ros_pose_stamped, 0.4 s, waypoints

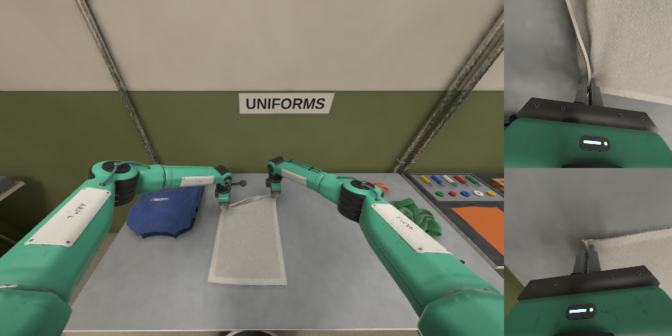R 745 -115 833, -1 1 -100, -100 -2 1, 5. L 678 130 832, -1 0 -100, -100 -2 1, 5. Base. Head 0 40. Camera 143 0 1536, 76 0 -65, 0 -100 0
right_pose: {position: {x: 0.7447, y: -0.1145, z: 0.8332}, orientation: {x: 0.716, y: -0.699, z: -0.005, w: 0.001}}
right_gripper: {position: 0.0045}
left_pose: {position: {x: 0.6776, y: 0.1297, z: 0.8320}, orientation: {x: 0.715, y: -0.699, z: -0.004, w: 0.001}}
left_gripper: {position: 0.0050}
base: {forward: 0.0000, left: 0.0000, turn_left: 0.000}
head: {pan: 0.001, tilt: 0.697}

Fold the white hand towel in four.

right_pose: {position: {x: 0.7554, y: -0.1140, z: 0.8238}, orientation: {x: 0.715, y: -0.699, z: -0.003, w: 0.000}}
right_gripper: {position: 0.0000}
left_pose: {position: {x: 0.6874, y: 0.1300, z: 0.8237}, orientation: {x: 0.715, y: -0.700, z: -0.003, w: -0.001}}
left_gripper: {position: 0.0000}
base: {forward: 0.0000, left: -0.0001, turn_left: 0.000}
